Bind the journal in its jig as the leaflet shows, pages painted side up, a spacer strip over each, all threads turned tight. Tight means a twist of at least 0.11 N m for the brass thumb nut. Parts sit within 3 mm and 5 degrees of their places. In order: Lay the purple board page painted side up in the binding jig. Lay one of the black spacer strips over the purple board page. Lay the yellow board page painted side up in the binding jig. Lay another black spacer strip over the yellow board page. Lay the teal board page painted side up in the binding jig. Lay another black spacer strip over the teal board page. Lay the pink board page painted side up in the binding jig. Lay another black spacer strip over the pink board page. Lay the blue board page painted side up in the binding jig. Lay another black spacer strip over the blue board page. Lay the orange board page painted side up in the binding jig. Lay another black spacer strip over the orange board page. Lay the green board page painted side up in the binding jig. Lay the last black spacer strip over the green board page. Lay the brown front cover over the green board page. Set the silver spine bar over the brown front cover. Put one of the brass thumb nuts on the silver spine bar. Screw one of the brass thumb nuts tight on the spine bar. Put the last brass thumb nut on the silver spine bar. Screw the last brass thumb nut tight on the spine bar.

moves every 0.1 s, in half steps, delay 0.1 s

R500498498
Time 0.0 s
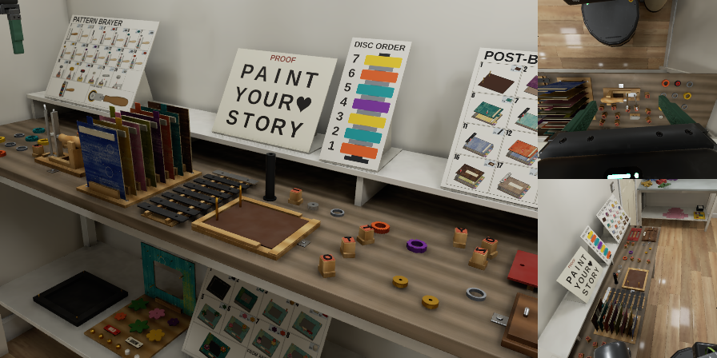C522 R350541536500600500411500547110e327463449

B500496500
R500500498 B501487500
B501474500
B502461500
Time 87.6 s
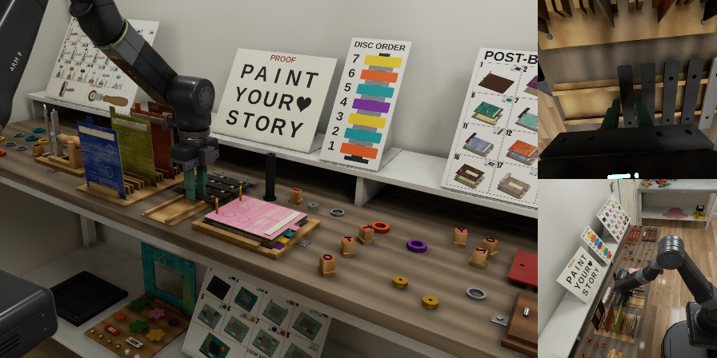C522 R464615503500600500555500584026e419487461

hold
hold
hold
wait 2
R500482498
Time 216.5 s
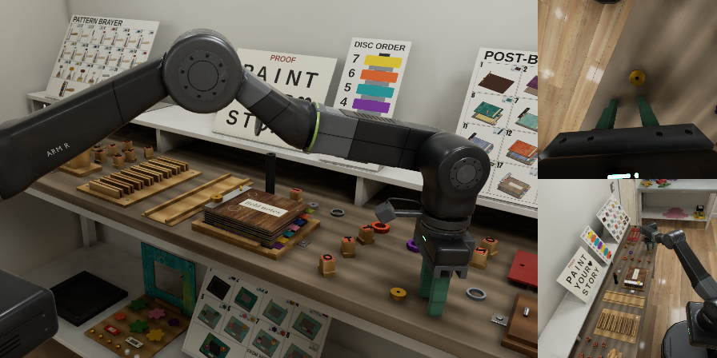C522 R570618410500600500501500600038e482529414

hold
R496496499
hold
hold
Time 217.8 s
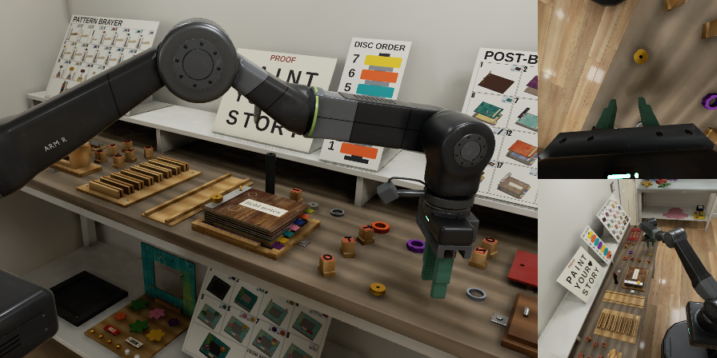C522 R570608410500600500501500600038e480525414

R498488500
hold
hold
R489498502500494500500
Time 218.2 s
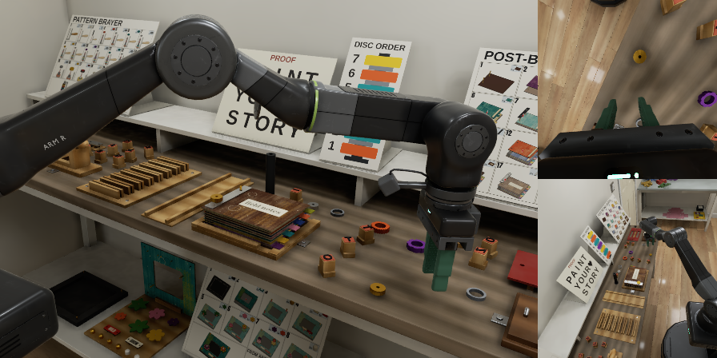C522 R570607410500600500501500600038e480524414

R480498506500486500500
R465496513500476500500
R451496519500468500500
R444496523500462500500
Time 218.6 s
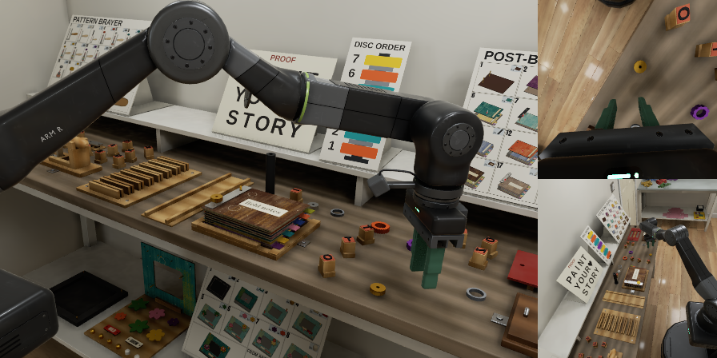C522 R564607412500600500487500599038e477519415

R442498523500460500500
R449498520500464500500
R460498514500472500500
R474498509500482500500
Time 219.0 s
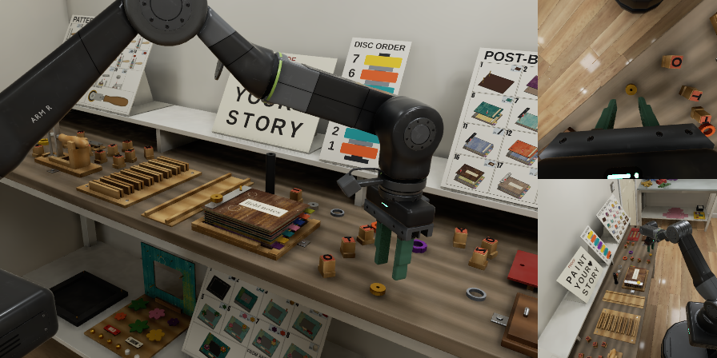C522 R553606417500600500460500592038e470508417

R483498505500490500500
hold
R496498501
hold
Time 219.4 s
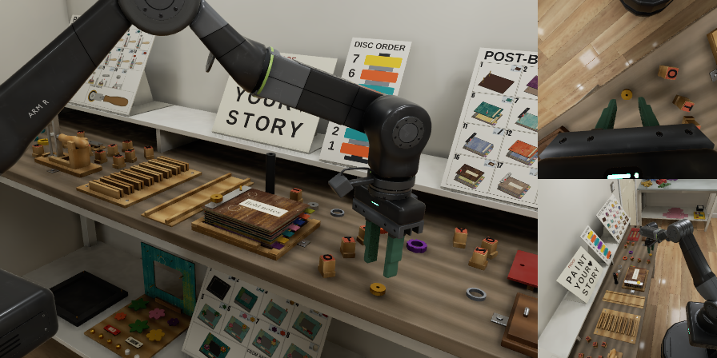C522 R551606418500600500454500589038e468505418

hold
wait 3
R498510498
R498524498
R499538496
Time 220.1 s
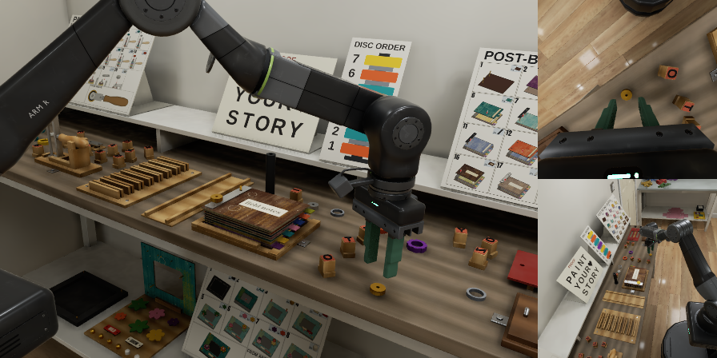C522 R551608418500600500454500589038e468506418

R498542498
R496536497
R498522500
hold
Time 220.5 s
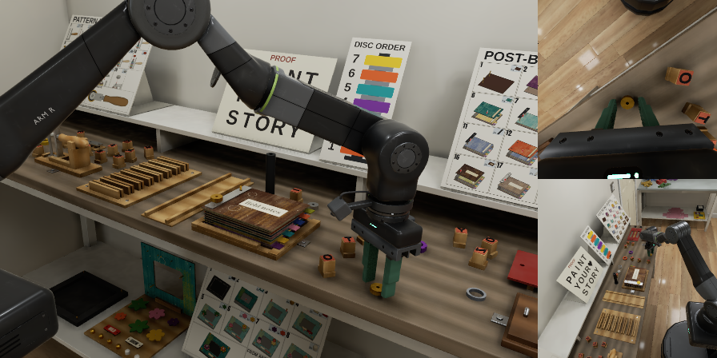C522 R551616418500600500454500589038e471510418

R498500500500500500462
hold
hold
hold
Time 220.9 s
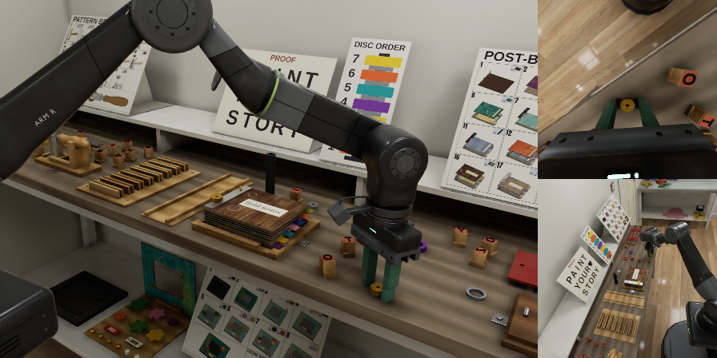C522 R551618418500600500454500589037e471510419

hold
hold
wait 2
R498482500
R498462500
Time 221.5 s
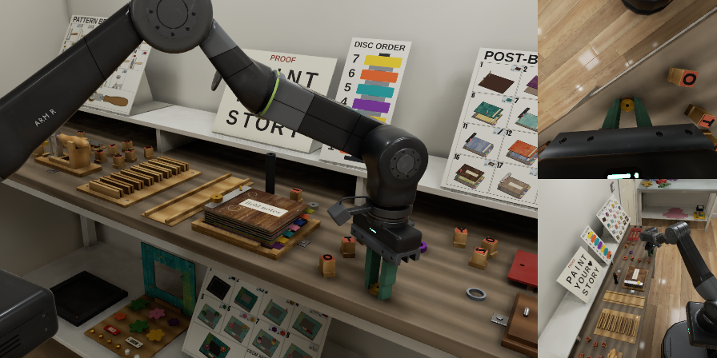C522 R551617418500600500454500589023e471510419

R496430499
R493406503500494498500
R475408521500470500500
R457430542500442500500
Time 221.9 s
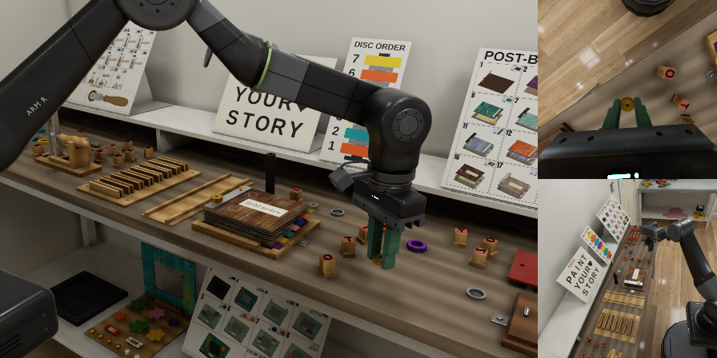C522 R550601418501600500450500586023e467504418

R443460560500422500500
R435486566500410500500
R433498570500406500500
R430498571500404502500
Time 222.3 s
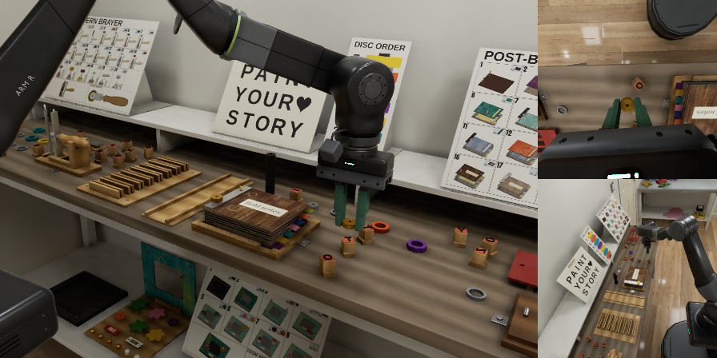C522 R537594432501600500409501541023e456493423

R430498571500404500500
R431498569500404500500
R431498569500404500500
R432498572500404500500
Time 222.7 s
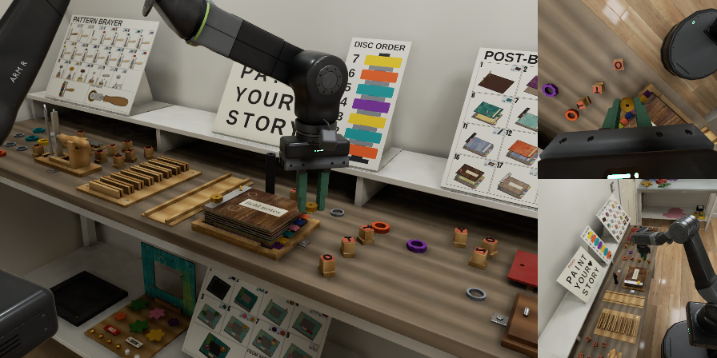C522 R522594448500600500405500469023e447487430

R432498572500404500500
R433496570500406500500
R431496569500406500500
R431498569502404500500
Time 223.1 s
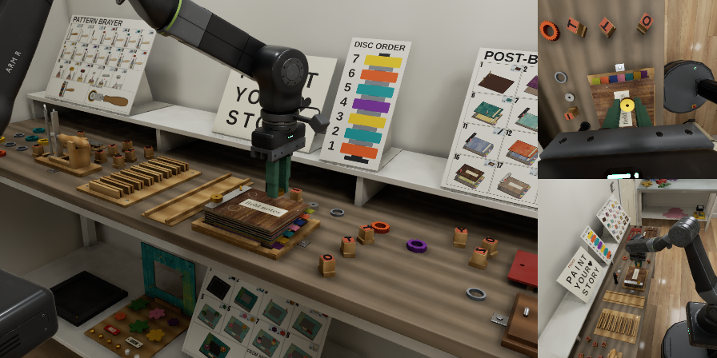C522 R508594464501600500450500413023e438483436

R433498570502406500500
R435498568500410500500
R439500561500418500500
R448502553500428500500
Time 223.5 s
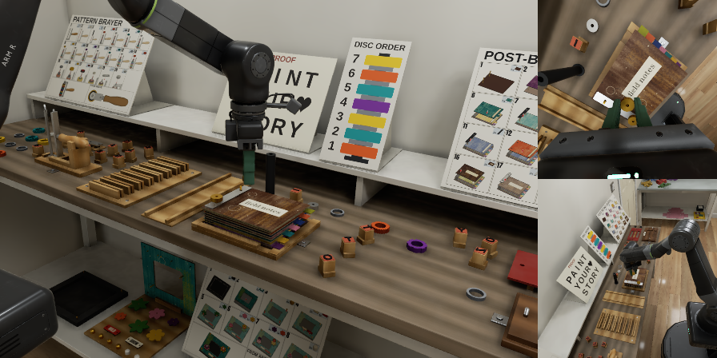C522 R493594479501600500519500402023e429480442

R461512539500446500500
R472522527502462500500
R485526513502480500500
R495522503
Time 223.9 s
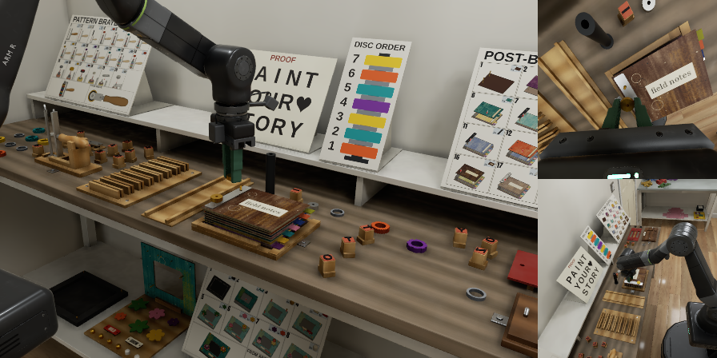C522 R486598487501600500553500415023e425481447

R498512498
hold
hold
hold
R498500500
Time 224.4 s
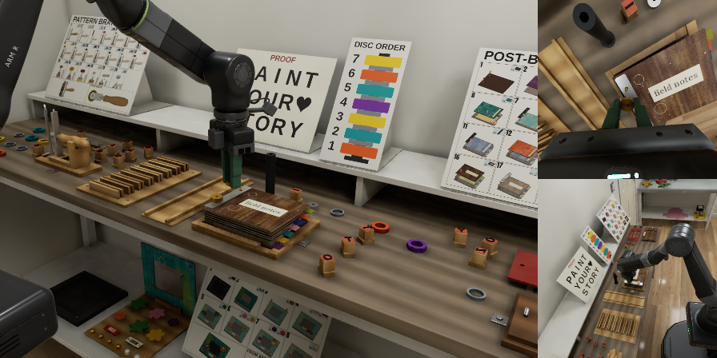C522 R486601487501600501554500416023e426482448

hold
hold
hold
R509498506
R522500513
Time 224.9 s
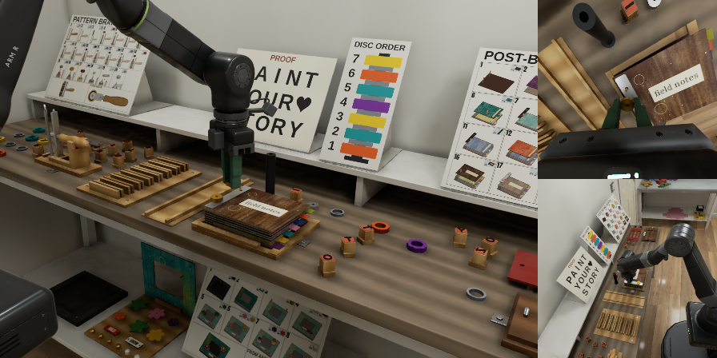C522 R486601487501600501554500416023e426482448

R522504515
R514508509
R505508503
R500508500
